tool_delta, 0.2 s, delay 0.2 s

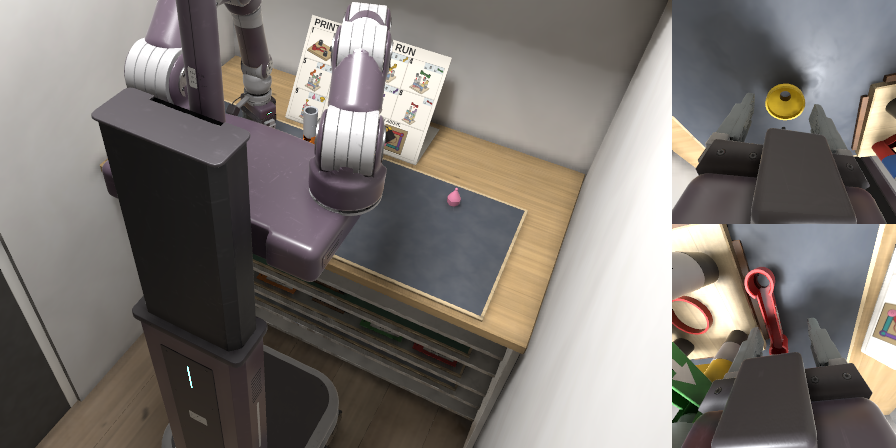R 112 1039 1231, 0 100 -1, 43 1 90, 65. L -143 1042 1326, 0 100 0, 64 0 -77, 80. Base. Camera 1111, 4 72 70, 100 -6 0

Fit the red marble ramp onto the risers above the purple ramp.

R500500528 L500500500 B500500500
